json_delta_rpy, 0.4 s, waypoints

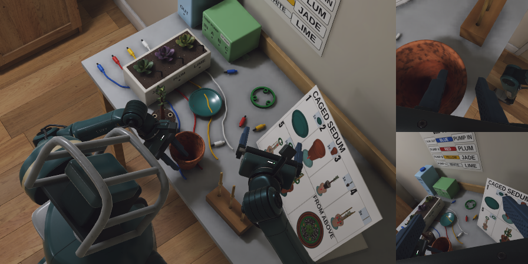R 431 -119 496, 74 54 -40, 55 -83 -11, 110. L 374 135 92, 26 -61 -75, -95 -32 -7, 40. Base. Camera -122 -465 1623, 34 36 -87, 76 -65 2

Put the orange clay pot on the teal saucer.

{"left": {"position": {"x": 0.0, "y": -0.3, "z": -0.4}, "grip": 0.00}}
